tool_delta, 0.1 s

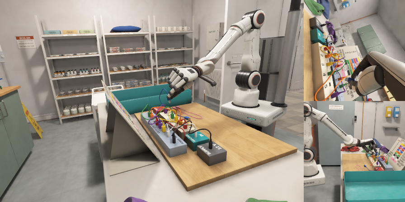R 84 225 830, -72 69 -7, -36 -47 -81, 0, tips 23 52 176, 23 81 178, 10 64 89, -15 61 80, -31 59 72. Base. Camera 388, -2 29 96, 100 6 0

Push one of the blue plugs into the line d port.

R504506503490496477500t502516495i502484494m500500500r500500500l501499501 B500500500
